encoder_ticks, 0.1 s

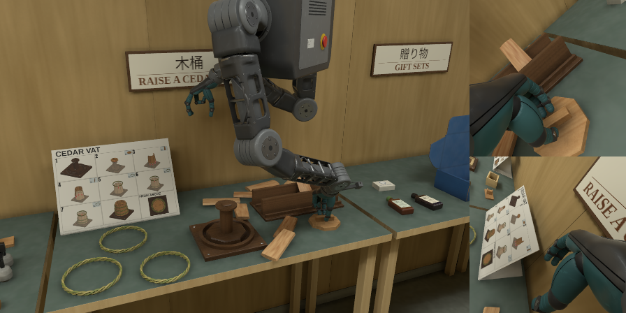R joints -1 14 -39 137 -7 -94 26, 362 -48 372, 1 0 -100, 97 26 1, 65, tips 15 7 124, 24 87 125, 6 87 125, -10 40 66. L joints -12 6 -109 70 -54 -57 82, -119 -119 31, 0 0 -100, -63 77 0, 26, tips 15 -27 124, 24 -68 125, 6 -68 125, -10 -40 66. Torso joints 747. Base. Camera -464 1096 692, 48 -81 -33, -86 -51 -1
2034,2207,1602,3609,1972,984,2340,65,15,7,124,24,87,125,6,87,125,-10,40,66,1914,2120,811,2844,1434,1394,2986,26,15,-27,124,24,-68,125,6,-68,125,-10,-40,66,747,0,0,2048

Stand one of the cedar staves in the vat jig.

2034,2207,1602,3610,1973,983,2340,66,15,7,124,24,88,125,6,87,125,-10,40,66,1921,2109,799,2821,1437,1399,3006,27,15,-25,125,24,-68,126,6,-68,126,-10,-40,67,746,0,0,2048
